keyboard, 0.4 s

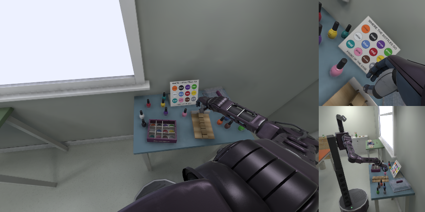R 248 615 452, -2 100 8, -20 -8 98, 14, tips 13 26 104, 20 53 105, 5 53 105, -8 34 55, -18 33 50. Base. Camera 718, 0 80 60, 100 0 0

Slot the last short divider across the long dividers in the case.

> d27 f32 w13 e11
